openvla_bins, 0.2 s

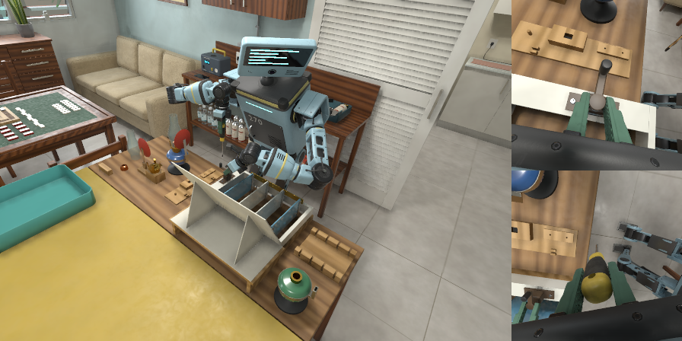R -177 -214 1473, -8 80 59, 27 -55 79, 32. L -133 4 1352, -56 37 74, 60 -43 67, 21. Base. Camera 942, 7 -80 -59

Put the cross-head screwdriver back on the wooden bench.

128 128 128 128 128 128 0 128 128 128 128 128 128 1 128 128 128
